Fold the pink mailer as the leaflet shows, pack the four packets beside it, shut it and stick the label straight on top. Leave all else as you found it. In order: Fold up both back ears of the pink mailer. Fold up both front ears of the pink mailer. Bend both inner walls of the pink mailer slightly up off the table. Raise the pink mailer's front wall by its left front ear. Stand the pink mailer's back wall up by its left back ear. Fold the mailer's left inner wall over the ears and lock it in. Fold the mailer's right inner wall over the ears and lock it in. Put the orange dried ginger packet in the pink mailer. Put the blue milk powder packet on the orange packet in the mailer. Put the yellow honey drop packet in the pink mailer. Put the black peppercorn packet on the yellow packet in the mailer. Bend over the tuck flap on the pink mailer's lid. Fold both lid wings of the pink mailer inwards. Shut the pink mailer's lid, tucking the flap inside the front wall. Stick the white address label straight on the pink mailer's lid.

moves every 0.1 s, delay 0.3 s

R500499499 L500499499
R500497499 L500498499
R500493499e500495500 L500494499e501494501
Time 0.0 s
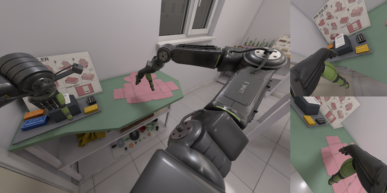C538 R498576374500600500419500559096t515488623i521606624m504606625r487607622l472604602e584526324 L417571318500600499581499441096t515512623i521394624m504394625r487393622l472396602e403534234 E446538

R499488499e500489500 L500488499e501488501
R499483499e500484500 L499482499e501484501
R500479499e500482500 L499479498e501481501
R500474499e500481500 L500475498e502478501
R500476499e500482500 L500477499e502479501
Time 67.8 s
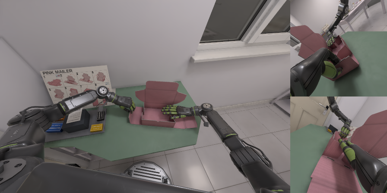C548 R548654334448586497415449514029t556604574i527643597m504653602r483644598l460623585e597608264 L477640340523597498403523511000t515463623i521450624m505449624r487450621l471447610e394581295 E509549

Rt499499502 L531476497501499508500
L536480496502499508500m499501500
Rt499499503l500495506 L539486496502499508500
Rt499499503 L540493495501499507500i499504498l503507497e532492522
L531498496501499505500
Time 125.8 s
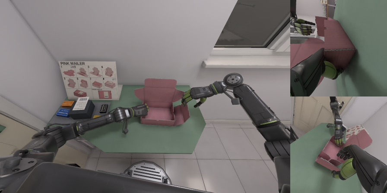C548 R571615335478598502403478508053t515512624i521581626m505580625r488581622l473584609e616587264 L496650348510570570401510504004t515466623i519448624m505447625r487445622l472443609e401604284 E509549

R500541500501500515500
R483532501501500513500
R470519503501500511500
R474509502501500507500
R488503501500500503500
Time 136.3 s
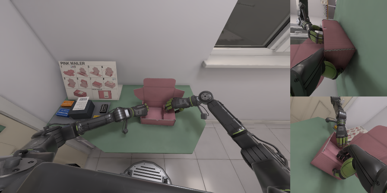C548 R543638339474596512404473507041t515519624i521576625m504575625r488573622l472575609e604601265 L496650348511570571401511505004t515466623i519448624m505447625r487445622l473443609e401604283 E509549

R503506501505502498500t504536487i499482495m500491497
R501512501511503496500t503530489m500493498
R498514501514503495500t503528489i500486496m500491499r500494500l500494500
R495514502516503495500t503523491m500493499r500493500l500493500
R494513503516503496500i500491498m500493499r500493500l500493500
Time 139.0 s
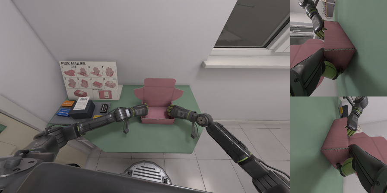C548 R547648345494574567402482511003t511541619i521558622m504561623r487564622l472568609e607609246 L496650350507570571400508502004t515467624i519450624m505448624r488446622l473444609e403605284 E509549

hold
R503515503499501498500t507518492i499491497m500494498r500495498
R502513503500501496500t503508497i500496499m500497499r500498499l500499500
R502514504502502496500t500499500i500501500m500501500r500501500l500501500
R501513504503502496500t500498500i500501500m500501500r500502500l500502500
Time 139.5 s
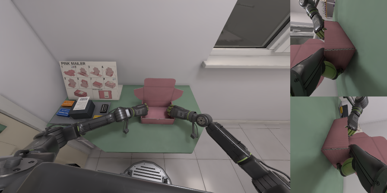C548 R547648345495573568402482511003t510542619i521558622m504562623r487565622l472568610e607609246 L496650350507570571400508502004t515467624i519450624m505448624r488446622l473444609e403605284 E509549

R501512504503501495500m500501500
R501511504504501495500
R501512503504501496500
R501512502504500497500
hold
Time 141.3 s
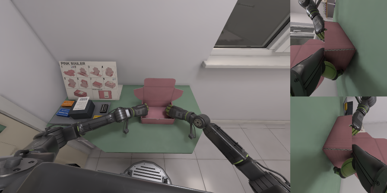C548 R547649346502570572401489513032t514523624i521570625m504570625r487572622l473574610e605611245 L496650349509570571401510503010t515472624i519448624m504446624r488444621l473442609e402605284 E509549

Lt500499501m500493501r500495500l500494499
Li501498500
R501510500502499499500 L498507499502501500500
R502503501497496500500 L495497497496501499500t500498500l500499500
R502492502492492502500 L492484495489501497500
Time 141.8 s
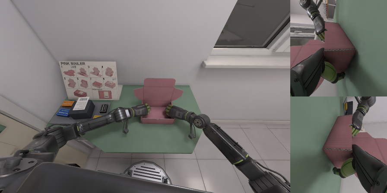C548 R547649346502570572401489513033t515522624i521571625m504571625r487572622l473574610e605611245 L496650349510570571401510504036t515481624i520430625m504430625r488429622l473428609e402605284 E509549

R502476501490492503500 L493467494487501498500
R500463497488493502500 L495456491486501501500
R500455493487495499500 L496450489485502503500
R503452491486498498500 L493451489485501503500
R512457492486502499500 L479461491485497502500
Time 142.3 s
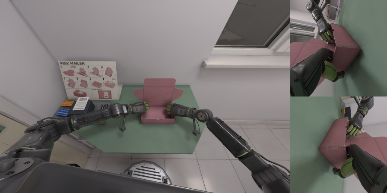C548 R547644345494578562401488506034t514522624i521571625m504571625r487572622l473574610e608606249 L494643346512579560401512503034t515478624i521429625m504429625r488428622l473426609e397595287 E509549

R521465494487506501500 L465471494486493501500
R530476496488510502500 L457478495487491500500
R536484497489513502500 L457483496488491499500
R539487497491514503500 L473490497493494499500
R540488497491514503500
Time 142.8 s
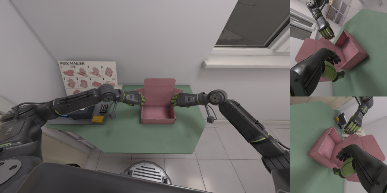C548 R554621340494592539401490511034t514522624i521571625m504571625r487572622l473574610e616592257 L482621341506594535401509493034t515478624i521429625m504429625r488428622l473426609e386575290 E509549

R540489498490514503500
R540488498490514503500
R540488497491514502500
R536489497492513502500 L499499499
R522492498495508501500
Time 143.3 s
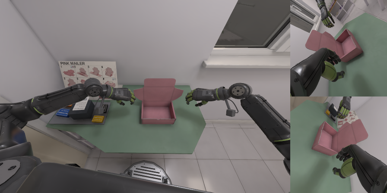C548 R576615339497598521408489538034t514522624i521571625m504571625r487572622l473574610e622585252 L472618340505596527401509486034t515478624i521429625m504429625r488428622l473426609e382572286 E509549

R507497499498502500500
hold
R498499499500500500500
R499499499
hold
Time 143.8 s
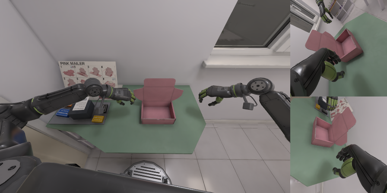C548 R588612338497599512415491552034t514522624i521571625m504571625r487572622l473574610e624582251 L472618340505596527401509486034t515478624i521429625m504429625r488428622l473426609e382572286 E509549

hold
R500499498 L499499499
L498499499
hold
hold
hold
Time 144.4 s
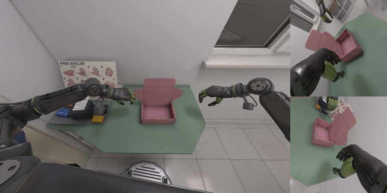C548 R588612338497599512415491552034t514522624i521571625m504571625r487572622l473574610e624582250 L472618340505596527401509486034t515478624i521429625m504429625r488428622l473426609e382572286 E509549

Lt500501500i500498501
Lt499508501i501489502m500494501r500506498l500501500
Lt499520502i502479502m500483502r501519486l503514496
Lt500528500i503471499m501472501r502530467l506532480
Lt501526497m502472499r502526453l506533462
Li501486497m502481498r501512461l502519458
Lr501502478l500505473
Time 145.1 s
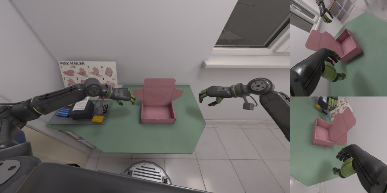C548 R588612338497599512415491552034t514522624i521571625m504571625r487572622l473574610e624582250 L472618340505596527401509486071t514496626i522408628m505413627r488448607l476442603e382572286 E509549

Ll500498490
Lr500499497l501500498
Ll501500498
Ri500502501m500501501 Lr500500499l501500498
Rt500492501i501510502m500506501r500494498l500499499
Rt500480502i502522502m501518502r501481486l503485495 Ll500500499
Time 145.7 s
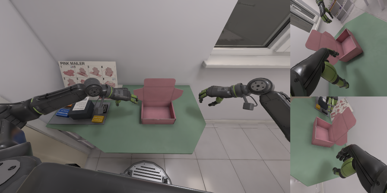C548 R588612338497599512415491552034t514522624i521571625m504571625r487572622l473574610e624582250 L472618340505596527401509486096t515512623i523396625m506394625r490460566l479462562e382572286 E509549

Rt501472500i502526500m502528501r502470466l506470481 Ll500500499
Rt501474497i502523497m502529499r503475453l505468463
Ri501514497r501489461l502480460
Rt500492498r501498478l500495472
Rl501501486
Rr500500498
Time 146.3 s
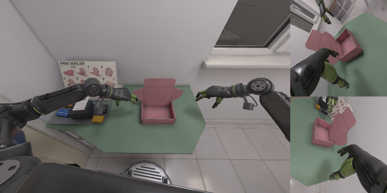C548 R588612338497599512415491552093t515493624i523601626m506602626r490540580l477540581e624582250 L472618340505596527401509486096t515512623i523396625m506394625r490460566l479461560e382572286 E509549

Rr500500499l501500497
hold
hold
R496493504499504506500 L499501498499492500500t500486502i500508501m500508500
R492487509497509512500 L497503498498484499500t500482502i500512501m500512500
R490484511496511514500 L495503498498481499500m500512500
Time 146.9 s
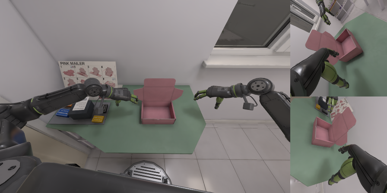C548 R588612338497599512415491552096t515488623i524606624m506606625r490540566l479539560e624582250 L472618340505596527401509486096t515512623i523396625m506394625r490460566l479461560e382572286 E509549

R490484511496511514500 L494503498498481499500t499490500m500512500
R490485510497511514500e498500505 L493503498497481499500t499496500i500506499m500506500
R491485510497510514500 L492503499497481499500t500497500i500502500m500505500
R491485510497510513500 L489503500498481499500i500503500m500504500
R490486510497511513500 L486503500498482499500i500503500
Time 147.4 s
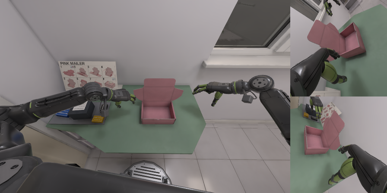C548 R583605343477597508429477567096t515488623i524606624m506606625r490540566l479539560e623583254 L469620339498597523410509457070t515493625i523408626m506410625r490460566l479461560e381573284 E509549

R490485510497511514500 L479503502498481499500i500502500
R490486510496511514500 L473503503498481499500i500502500
R490486510496511514500 L463503506498484499500t500498500i500499500m500502500
R490486510497510514500 L452503509498487500500t500493500i500501500m500504500r500499498l500499498
R490486509497510514500 L447501511498489500500t500499500i500499500m500501500r500499500l500500499
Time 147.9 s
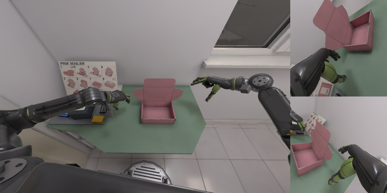C548 R577597349454588509451467581096t515488623i524606624m506606625r490540566l479539560e621585255 L461622340493598517432508427063t515492625i523413626m506415625r490460566l479461560e379573279 E509549

R490486509497511514500 L446501511499490500500t500502500i500501500m500498500
R490486510497511514500 L446501511499491500500r500500501l500500501
R490486509497511514500 L446501511499491499500
R490486509497510513500 L447501511499491499500
R491487508497509512500 L447501511499491500500
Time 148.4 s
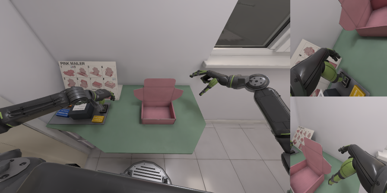C548 R572590354436576513476463590096t515488623i524606624m506606625r490540566l479539560e620587256 L437623345490599512449506414059t515489625i523413626m506416625r490459566l479461559e372564269 E509549

R495492505498506508500 L447501511499491500500
R498497501 L448500511499491500500
L447500511499491500500
L447501511499491500500
L446501511499491500500
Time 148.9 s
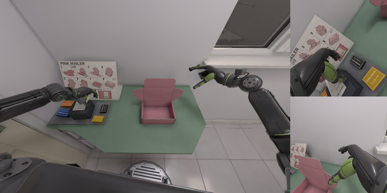C548 R566583360423561521500466594096t515488623i524606624m506606625r490540566l479539560e618589257 L404625352490599508466504406062t515491625i523414626m506414625r490459566l478461560e369554260 E509549

L448501511499491500500
L447501511499491500500
L447500511499491500500
L449500511499491500500
L453500510499492500500
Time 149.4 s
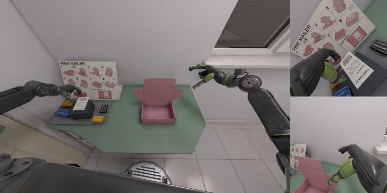C548 R566583360424561522500466594096t515488623i524606624m506606625r490540566l479539560e619589257 L375626358489599504483502402062t515491625i523414626m506414625r490459566l478461560e369555262 E509549

L470499506500495500500
L489499501
L499498499500499501500
L501498499
hold
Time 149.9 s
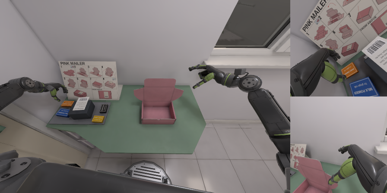C548 R566583360424561522499466594096t515488623i524606624m506606625r490540566l479539560e619589257 L352627363490600500495500400062t515491625i523414626m506414625r490459566l478461560e372561267 E509549

hold
hold
hold
L502497499
R502499498
hold
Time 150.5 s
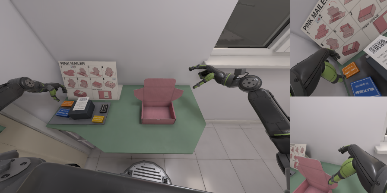C548 R566583360424561522499466594096t515488623i524606624m506606625r490540566l479539560e619589257 L352627363490599500496500400062t515491625i523414626m506414625r490459566l478461560e372562268 E509549

hold
hold
L498518500
L496536500e506515511
L495543500
L494538500
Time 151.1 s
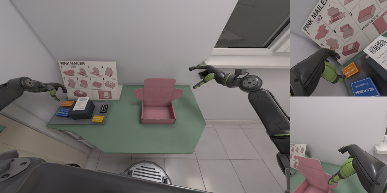C548 R566583360424561522499466594096t515488623i524606624m506606625r490540566l479539560e619589257 L352627363490599501496500400062t515491625i523414626m506414625r490459566l478461560e372563269 E509549

R501498499 L497531499
L500520499
L501510499
hold
hold
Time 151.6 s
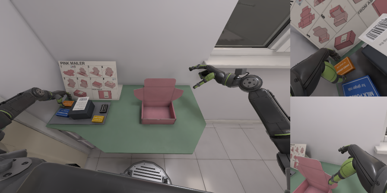C548 R566583360424561522499466594096t515488623i524606624m506606625r490540566l479539560e619589257 L349648363490599500496500400062t515491625i523414626m506414625r490459566l478461560e377572274 E509549

hold
Lt500496500i500502500m500505500
hold
Li500503500m500505500
Lt500496500i501503500m500505500
Li501503500m500505500
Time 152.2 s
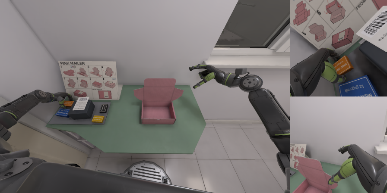C548 R566583360424561522499466594096t515488623i524606624m506606625r490540566l479539560e619589257 L349650363490599500496500400058t515489625i523415626m506418625r490459566l478461560e377573274 E509549

Lt500497500i500504500m500505500
Lt500496500i500504500m500505500
Lt500501500i500505500m500500499
Li500506500
Li500506499
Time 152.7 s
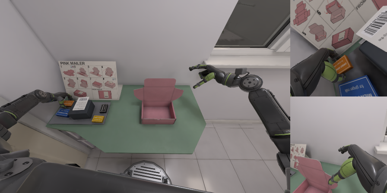C548 R566583360424561522499466594096t515488623i524606624m506606625r490540566l479539560e619589257 L349650363490599500496500400049t515486625i524421626m506424626r490459566l478461560e377573274 E509549

Li500504499
Lt500493499m500502500
Lt501487498i499504499m500505499r500500497l501500497
Lt501483498i499506499m500507499
L501488499i499508499r500500497
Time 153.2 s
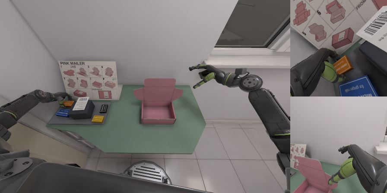C548 R566583360424561522499466594096t515488623i524606624m506606625r490540566l479539560e619589257 L349650363490599500496500400049t515488625i524426625m506423625r490459566l478461560e377573274 E509549

L501471499i499510499m500507499r500500497l501500498
L500455498l501500498
L501447498r500500497l500500498
L511453496t501485498r500500497l500500498
L529468493
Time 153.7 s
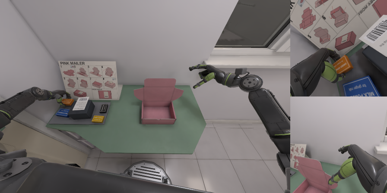C548 R566583360424561522499466594096t515488623i524606624m506606625r490540566l479539560e619589257 L349639363489599500496500400045t515485624i524426626m507425625r490459561l479461556e374567271 E509549

L544482490i499508499r500499497l500499498
L551492488
L553497487
L553499488r499499499l500499499
L553499488500499500500
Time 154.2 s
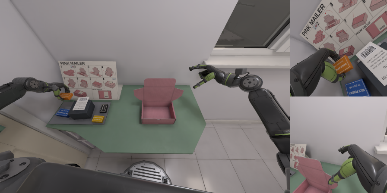C548 R566583360424561522499466594096t515488623i524606624m506606625r490540566l479539560e619589257 L366624360489599500496500400045t515485624i524425626m507425625r491459558l479460553e370556263 E509549

L553499487
L553498488r500499499l500499499
L553498488
L553498488
L553498488
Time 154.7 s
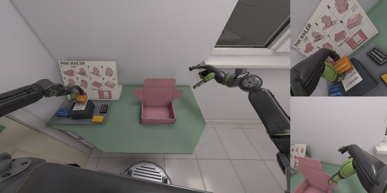C548 R566583360424561522499466594096t515488623i524606624m506606625r490540566l479539560e619589257 L395624354489599501497500400045t515485624i524425626m507425625r490458557l478459552e369555262 E509549

L553498488e508518519
L553498488e511520523
L553498488500499500500e514523526
L553499487
L553499488
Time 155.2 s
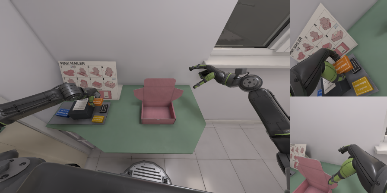C548 R566583360424561522499466594096t515488623i524606624m506606625r490540566l479539560e618589257 L424624348489599501497500400045t515485624i524425626m507425625r490457556l478458551e373564270 E509549

L552499488
L552499488
L553499489
L553499491e542523534
L553501493e547520533
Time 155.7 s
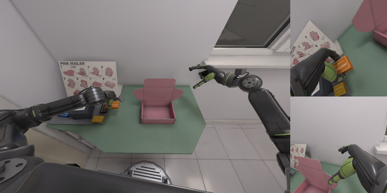C548 R566583360424561522499466594096t515488623i524606624m506606625r490540566l479539560e618589257 L453624342489599500498500400045t515485624i524425626m507425625r490457556l478458551e386580287 E509549

L553502496500499500500e550519529
L553503499e553516525
L553503501e553512521
L553504501e554510517
L553504502500499500500e554507513
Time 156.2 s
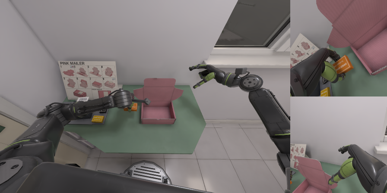C548 R566583360424561522499466594096t515488623i524606624m506606625r490540566l479539560e618589257 L479625339489599500498500400045t515485624i524425626m507425625r490457556l478458551e406589301 E509549

L552504503e553504510
L540503501e539501506
L518501500
hold
L497499499
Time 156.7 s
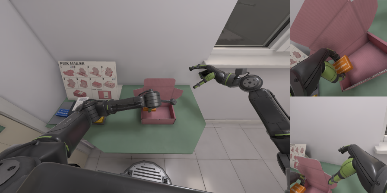C548 R566583359423561522500466594096t515488623i524606624m506606625r490540566l479539560e618588257 L509628340489599499500499400045t515485624i524425626m507425625r490457556l478458551e439594310 E509549

hold
hold
hold
L498500499
hold
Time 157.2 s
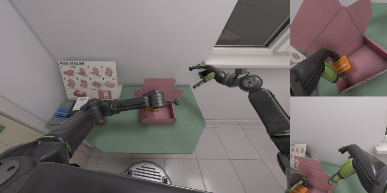C548 R566583360424561522499466594096t515488623i524606624m506606625r490540566l479539560e618588257 L510628341489599500500500400045t515485624i524425626m507425625r490457556l478458551e440594310 E509549

L498499500t502485498m499507498
hold
hold
R499499499 L499519499
L499539499
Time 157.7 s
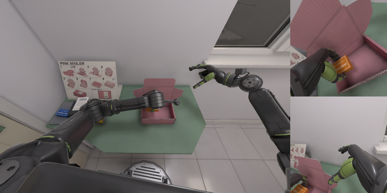C548 R566583359423561522499466594096t515488623i524606624m506606625r490540566l479539560e618589257 L510628341489599500500500400045t516485625i524425626m506425625r490457556l478458551e440594310 E509549

L498545499
L499540499
L499530499e500509493
L499519499e500504497
L499509500
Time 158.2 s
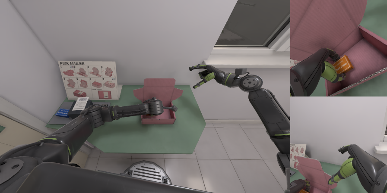C548 R566583360423561522500466594096t515488623i524606624m506606625r490540566l479539560e618589257 L510646341489599499500499400045t516485625i524425626m506425625r490457556l478458551e439601305 E509549

Lt500485498
L499499499
hold
hold
hold
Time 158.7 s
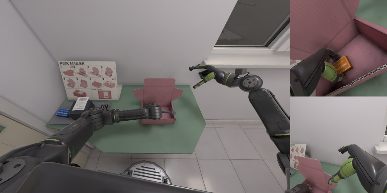C548 R566583360423561522499466594096t515488623i524606624m506606625r490540566l479539560e618589257 L510651341489599500500500400045t516485625i524426626m506425625r490457556l478458551e439602304 E509549

Lt500492499i500504499m500503499
Lt501500500i500501500m500501500
Lt500502500i500498500m500498500
Lt500504500i500496500m500496500
Lt500506500i500490500m500492500r500501502l500501501
Lt500505500i500490499r500503503l501502505
Lt500501500i500494500r500502506l500501503
Lt499498500i500499500r500501504l501501506
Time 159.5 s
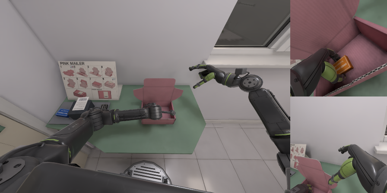C548 R566583360423561522499466594096t515488623i524606624m506606625r490540566l479539560e618589257 L510651341489599500499500400052t516489625i524423626m506422625r490457556l478458551e439602304 E509549

L499487499i500502500r500500503l500501504
L499467499r500500502
L499451499t500499500r500500502
L498446499r500500502l501500501e503480514
L487454498r500500502l501500501e492481512
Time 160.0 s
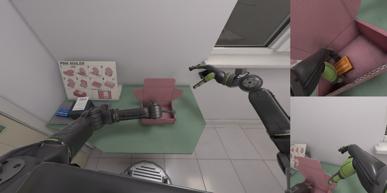C548 R566583360423561522499466594096t515488623i524606624m506606625r490540566l479539560e618589257 L510645341489599500500500400059t515490625i524416625m506417625r490460562l478461558e439600305 E509549

L467469497500501500500r500500502
L452483496500502500500r500500502
L445491496500503500500
L443495496500503500500
L445495496500503500500e444486480
